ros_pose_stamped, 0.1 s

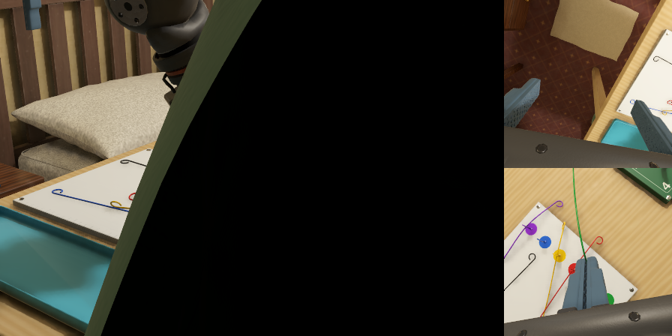R 670 40 102, 33 -36 -87, -73 -69 0, 1. L 782 494 214, 0 0 -100, 0 -100 0, 110. Camera 108 -215 329, 85 39 -35, 42 -91 0
right_pose: {position: {x: 0.6697, y: 0.0396, z: 0.1022}, orientation: {x: 0.889, y: -0.382, z: 0.231, w: 0.101}}
right_gripper: {position: 0.0009}
left_pose: {position: {x: 0.7817, y: 0.4936, z: 0.2141}, orientation: {x: 1.000, y: 0.000, z: -0.001, w: 0.000}}
left_gripper: {position: 0.1100}

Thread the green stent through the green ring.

right_pose: {position: {x: 0.6846, y: 0.0475, z: 0.0941}, orientation: {x: 0.920, y: -0.302, z: 0.238, w: 0.079}}
right_gripper: {position: 0.0038}
left_pose: {position: {x: 0.7814, y: 0.4937, z: 0.2143}, orientation: {x: 1.000, y: 0.000, z: 0.000, w: 0.000}}
